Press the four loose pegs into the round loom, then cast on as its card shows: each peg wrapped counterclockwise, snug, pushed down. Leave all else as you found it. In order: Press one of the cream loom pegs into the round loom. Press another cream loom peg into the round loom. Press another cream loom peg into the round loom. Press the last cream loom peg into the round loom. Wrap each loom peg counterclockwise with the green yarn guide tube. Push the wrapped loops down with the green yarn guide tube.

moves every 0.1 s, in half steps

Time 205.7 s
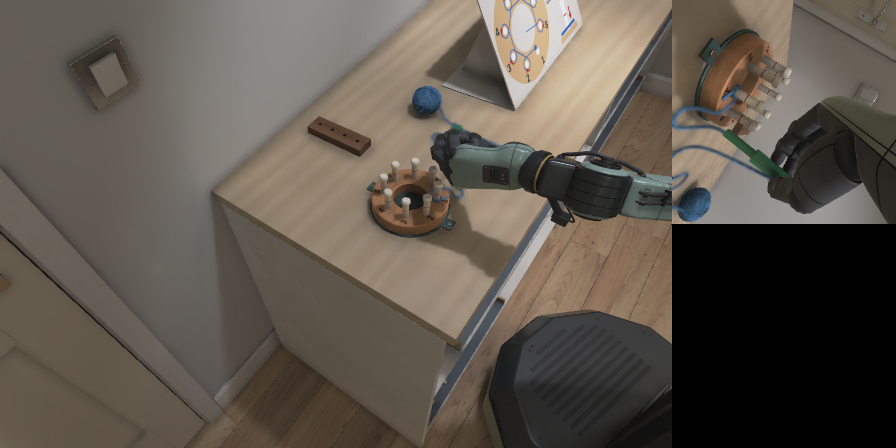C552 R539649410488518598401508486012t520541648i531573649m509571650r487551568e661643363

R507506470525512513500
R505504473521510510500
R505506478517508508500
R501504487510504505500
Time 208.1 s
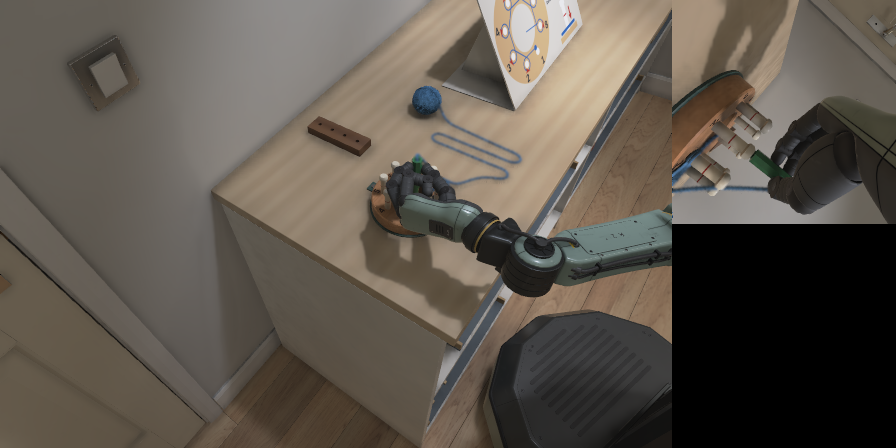C552 R519653395495500600401509495012t520540648i531572649m508570650r487551568e635646362

R496504453
R503504448
R501502442t500517495
R491500425
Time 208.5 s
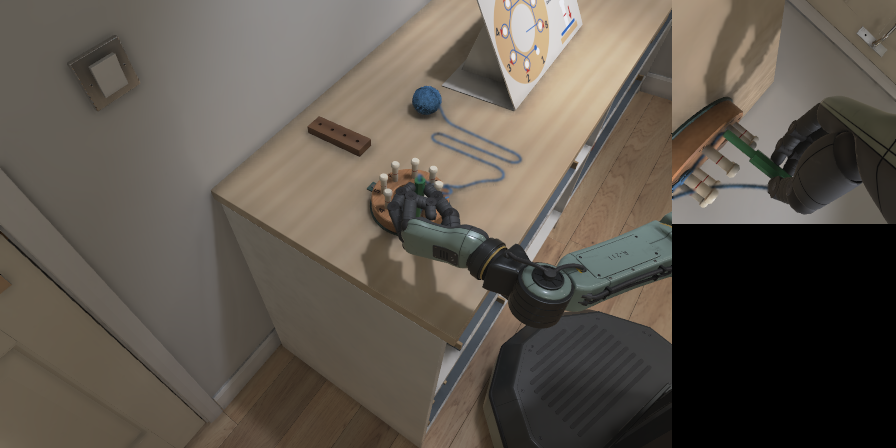C552 R519653383494500600401509494012t519540648i531572649m508570650r487551568e632646360

R480500409
R474500398
R478500398
R498498414
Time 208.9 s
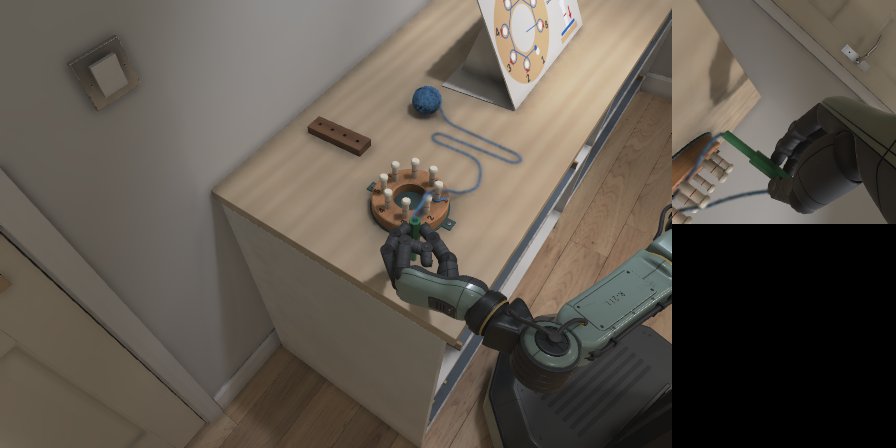C552 R515653361494500600401509494012t519540648i531572649m508570650r487551568e621645353

R519498436
R541498479
R556498521
R558498558
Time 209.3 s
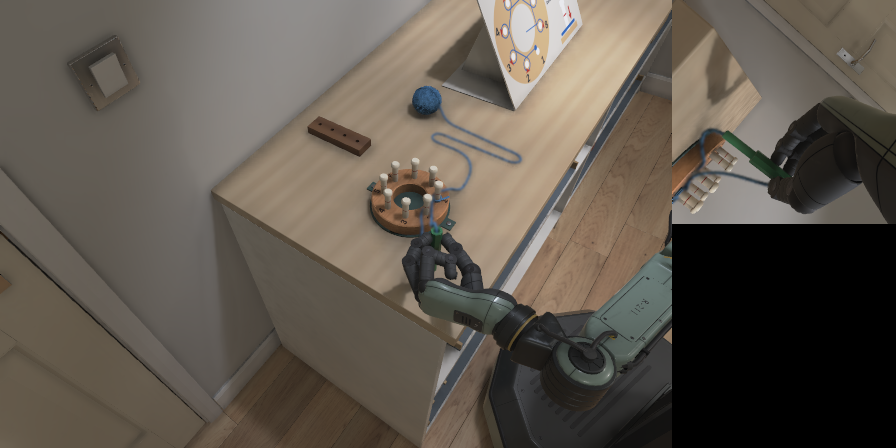C552 R524653359494500600401509494012t519540648i531572649m508570650r487551568e624645354

R555498579
R548498588
R544498588
R530496581
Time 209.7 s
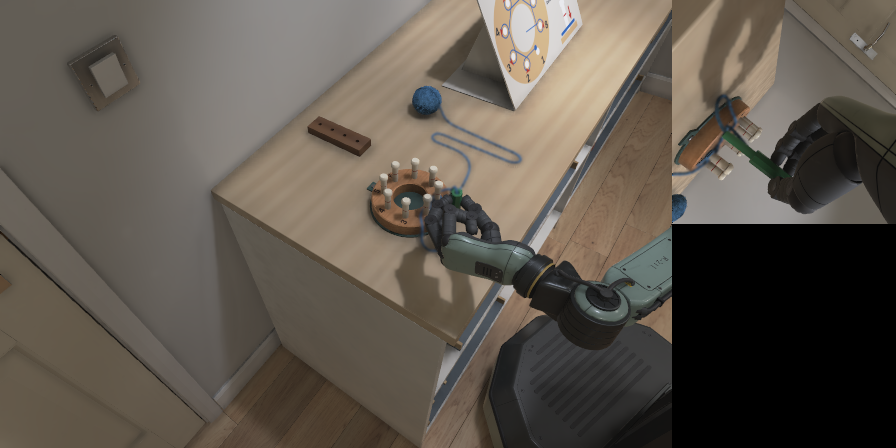C552 R534652378494501600401509494012t519540648i531572649m508570650r487551568e640646364

R513496572
R494498558
R479498546
R469498536
